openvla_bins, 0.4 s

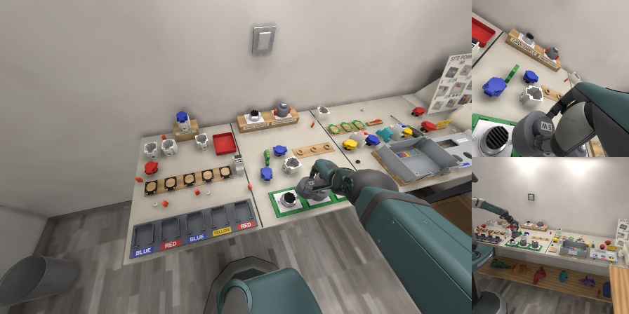R 252 84 518, 0 57 82, 24 -80 55, 19, tips 16 23 124, 16 68 125, 7 45 63. Base. Head 76 55. Camera 633, 0 -57 -82

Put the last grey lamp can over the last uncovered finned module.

128 128 128 128 128 128 10 128 128 128 128 128 128 128 128 128 111 128 127 128 128
